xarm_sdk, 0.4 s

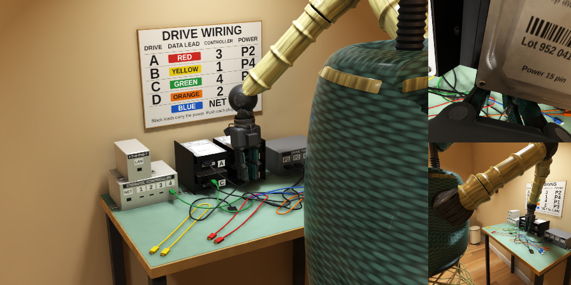R 714 -145 53, -10 1 -99, -10 -100 0, 23. Base. Camera -494 692 619, 82 -49 -30, -52 -85 -3
arm.set_servo_cartesian([713.5, -145.2, 53.0, 179.9, 5.9, -5.7])
arm.set_gripper_position(171)
base.move(0.0, 0.0, 0.0)

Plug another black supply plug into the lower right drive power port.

arm.set_servo_cartesian([718.0, -145.7, 53.2, 179.9, 6.0, -5.8])
arm.set_gripper_position(102)
base.move(-0.1, 0.0, 0.0)
